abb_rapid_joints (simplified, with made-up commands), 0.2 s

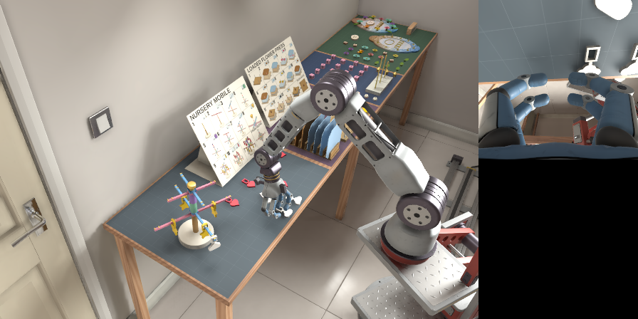R joints 59 45 109 7 43 90, 522 -377 833, -7 29 -95, -91 -41 -6, 29, tips 18 -22 131, 18 22 131, -18 22 130, -18 -22 131. Torso joints 441. Base. Camera 1164 559 2047, -34 -68 -64, -89 45 0
MoveAbsJ [58.8,44.8,109.4,7.5,42.9,90.3], v10, fine, tool0;
g_MoveTo 28.7;
Set_thumb [18.2,-22.3,130.6];
Set_index [18.4,22.4,130.8];
Set_middle [-18.4,22.1,130.4];
Set_ring [-18.4,-22.4,130.7];
Set_torso [441.2];
Set_base [0.0,0.0,0.0];

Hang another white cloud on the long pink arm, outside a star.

MoveAbsJ [61.7,45.6,108.9,1.2,40.4,89.6], v300, fine, tool0;
g_MoveTo 28.8;
Set_thumb [18.2,-22.2,130.6];
Set_index [18.4,22.9,130.7];
Set_middle [-18.4,21.8,129.9];
Set_ring [-18.4,-22.7,130.8];
Set_base [-0.1,0.1,0.0];
